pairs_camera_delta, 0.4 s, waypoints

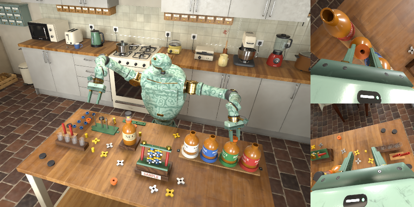R -408 -13 1373, -20 97 -16, -97 -17 20, 54. L 502 223 1317, 12 97 20, -95 17 -27, 40. Base. Camera 1106, 2 -84 -54

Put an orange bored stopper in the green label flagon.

R: position x=+0 y=+0 z=+1 rotation rx=+0.3 ry=-0.3 rz=-0.3 | L: position x=+0 y=+18 z=+9 rotation rx=+0.2 ry=+0.6 rz=+0.2 grip=-10 | base forward=+0 left=+0 turn_left=+0.0
